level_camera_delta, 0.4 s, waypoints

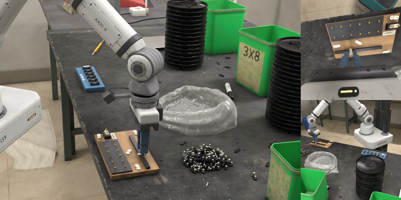R -1 580 980, 0 100 0, -27 0 96, 14. Camera 1385, 1 42 91, 100 -3 0

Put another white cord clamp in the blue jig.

R499509501
